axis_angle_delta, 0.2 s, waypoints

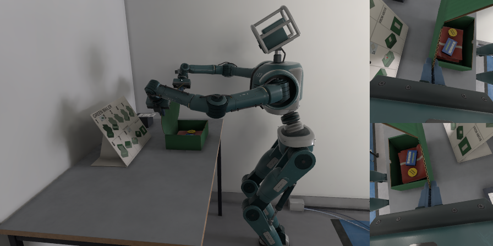R 590 -192 222, 8 65 -75, 100 -6 5, 3. L 607 182 218, 2 -66 -75, -100 2 -5, 3. Base. Camera 232 1535 600, 18 -94 -30, -98 -17 -5

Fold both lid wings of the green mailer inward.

right position: -1.3 0.2 -0.1; rotation: 0.06 -0.03 -1.00 12.1; gripper: 0.5
left position: -1.3 -0.1 0.0; rotation: -0.02 0.04 1.00 11.6; gripper: 0.5
base: 0.0 0.0 0.0
